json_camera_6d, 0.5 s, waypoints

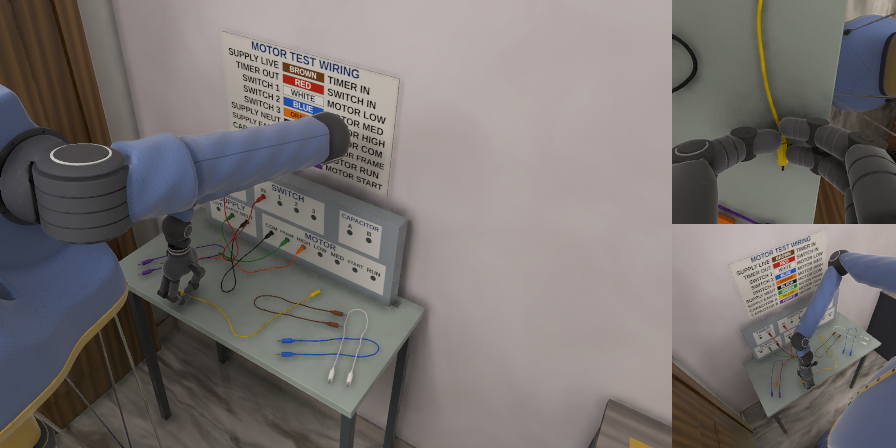R -446 211 1618, -10 77 63, -57 47 -67, 0, tips 0 -14 159, 15 4 160, -15 13 161. Camera 1178, 3 -79 -61
{"arm": {"position": [-0.446, 0.211, 1.618], "rotation": [0.814, 0.425, -0.395, -0.572, 0.474, -0.669], "gripper": 0.000, "thumb": [0.000, -0.014, 0.159], "index": [0.015, 0.004, 0.160], "middle": [-0.015, 0.013, 0.161]}}

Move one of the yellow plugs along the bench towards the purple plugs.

{"arm": {"position": [-0.447, 0.215, 1.622], "rotation": [0.814, 0.427, -0.394, -0.573, 0.476, -0.667], "gripper": 0.023, "thumb": [0.000, -0.023, 0.158], "index": [0.015, 0.022, 0.160], "middle": [-0.015, 0.022, 0.160]}}
